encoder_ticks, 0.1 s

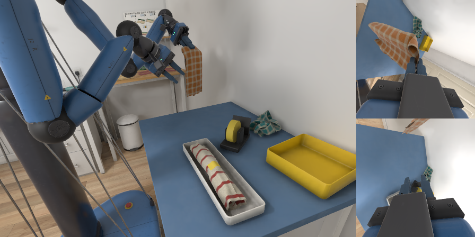R joints -33 -10 141 -7 -85 -68, 426 -19 256, 66 29 -70, 72 4 69, 29. L joints 17 22 115 53 -114 44, 552 192 332, 35 -66 -67, 32 -59 74, 8. Torso joints 711. Base. Camera 275 -688 397, 18 89 -42, 97 -24 -10
1668,1936,3650,1969,1075,1276,29,2245,2301,3359,2652,755,2546,8,711,0,0,2048

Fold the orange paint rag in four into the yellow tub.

1668,1937,3648,1970,1076,1276,29,2246,2300,3357,2652,756,2544,5,712,0,0,2048
